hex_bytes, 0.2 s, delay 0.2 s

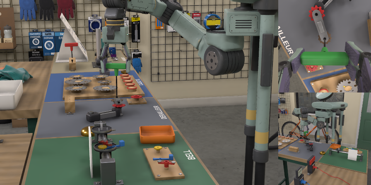R -86 296 1632, 0 100 0, -98 0 18, 73. Base. Camera 452, 0 23 97, 100 1 0

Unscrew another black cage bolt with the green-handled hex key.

7FE8037F77F980BDA8785800800800
